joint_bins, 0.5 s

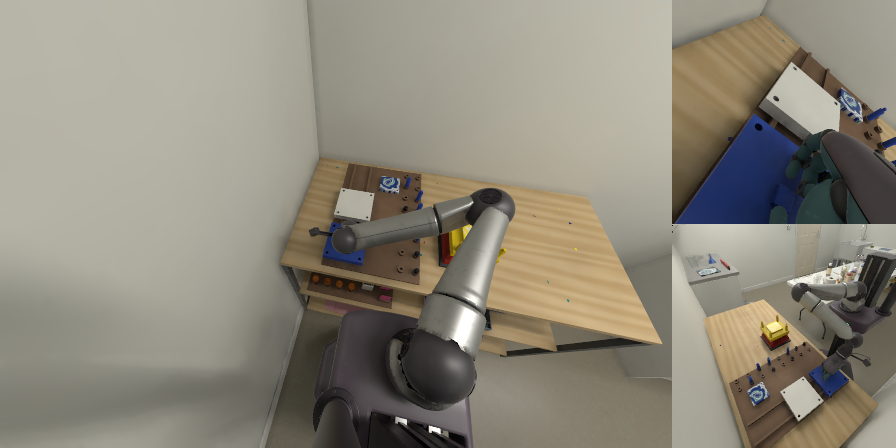R joints 19 83 69 122 49 -81 -66, 428 220 49, 0 0 -100, 100 -2 0, 18, tips 17 24 107, 17 70 108, 6 44 74, -10 40 66, -22 39 60. Torso joints 726. Base. Camera 11 169 799, 54 11 -84, 21 -98 0

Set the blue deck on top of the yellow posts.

127 131 124 127 124 129 129 34 128 132 128 128 124 127 128 128 128 128 128 128 128 128 128 130 128 128 128
